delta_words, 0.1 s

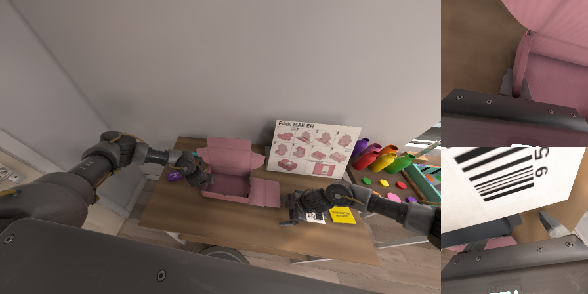R 297 750 221, -37 93 7, -20 -1 -98, 100. L -71 743 396, 16 90 41, 98 -9 -20, 9. Base. Camera 768, 0 76 65, 100 0 0

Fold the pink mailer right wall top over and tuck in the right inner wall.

R left 11 up 12 away 6 tipaway 1 tipleft 4 L left 1 down 2 away 1 tipaway 1 close 9 B500500500
